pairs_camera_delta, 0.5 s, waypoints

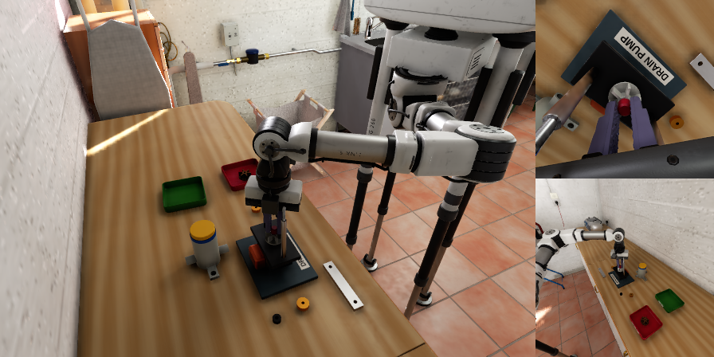R 15 108 730, 2 80 59, 98 11 -18, 15. Base. Camera 1561, -2 -80 -60

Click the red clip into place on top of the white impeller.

position x=+0 y=+9 z=+7 grip=-15 | base forward=+0 left=+0 turn_left=+0.0
